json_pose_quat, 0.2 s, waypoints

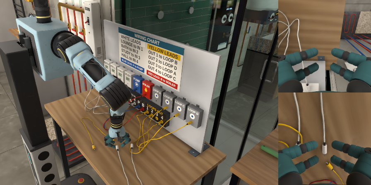R 219 -306 43, -1 -2 -100, -91 42 0, 25, tips 19 -20 109, 19 21 109, -19 20 109, -19 -20 109. L 360 340 203, 4 0 -100, 0 100 0, 24, tips 19 20 109, 19 -20 109, -19 -20 109, -19 20 109. Base. Camera -268 -1089 884, 55 68 -49, 78 -62 1
{"right": {"position": [0.219, -0.306, 0.043], "rotation": [0.009, 0.539, -0.842, 0.007], "gripper": 0.025, "thumb": [0.019, -0.020, 0.109], "index": [0.019, 0.021, 0.109], "middle": [-0.019, 0.020, 0.109], "ring": [-0.019, -0.020, 0.109]}, "left": {"position": [0.360, 0.340, 0.203], "rotation": [0.021, 0.000, 1.000, -0.001], "gripper": 0.024, "thumb": [0.019, 0.020, 0.109], "index": [0.019, -0.020, 0.109], "middle": [-0.019, -0.020, 0.109], "ring": [-0.019, 0.020, 0.109]}, "base": [0.000, 0.000, 0.000]}

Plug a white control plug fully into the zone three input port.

{"right": {"position": [0.219, -0.306, 0.038], "rotation": [0.008, 0.538, -0.843, 0.008]}, "left": {"index": [0.019, -0.021, 0.109]}}
